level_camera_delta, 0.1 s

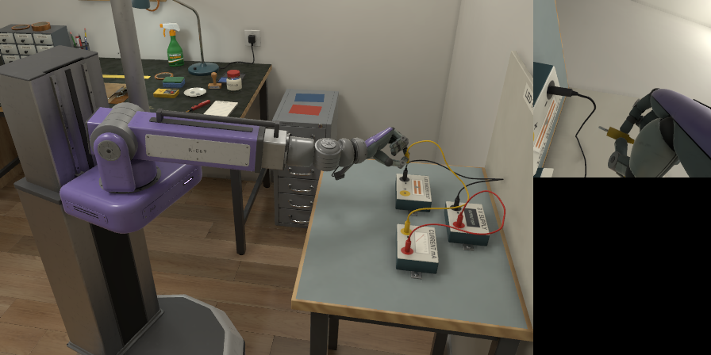R 353 659 1136, 89 33 -30, 42 -38 83, 0, tips 18 37 104, 20 57 104, 7 33 70, -8 29 64, -17 31 57. Base. Camera 800, -2 53 85, 100 3 0

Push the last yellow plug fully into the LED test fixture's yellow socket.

R504524491478485503500t501509494i501491495m500500500r500501499l501500501 B500500500
